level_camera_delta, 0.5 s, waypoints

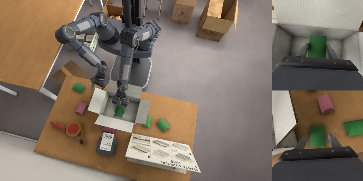R -318 1182 428, -30 77 -56, -88 0 47, 75. L -130 1143 261, -15 80 -59, -97 0 24, 62. Base. Camera 1226, -1 94 35, 100 1 0

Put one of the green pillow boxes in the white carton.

R495527490500500500492 L500552497500500500515 B500500500
